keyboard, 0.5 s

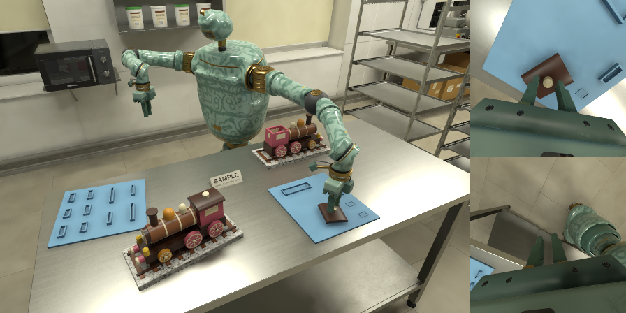R -429 569 1350, 0 100 0, 36 0 93, 16. L 320 668 776, 0 100 0, 64 0 77, 34. Base. Camera 719, -1 52 85, 100 1 0

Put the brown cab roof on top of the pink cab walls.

L> f9
